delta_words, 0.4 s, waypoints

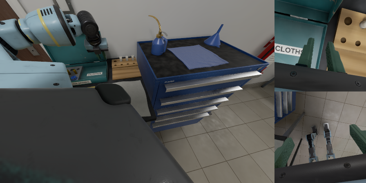R 368 49 40, 1 100 1, 58 0 -81, 110. L -226 297 552, -7 92 38, 98 0 19, 25. Base. Head 54 49. Camera 395, 0 75 66, 100 0 0

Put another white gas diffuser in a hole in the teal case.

R down 1 tipaway 0 L right 70 away 30 ccw 1 B500500500 E500498
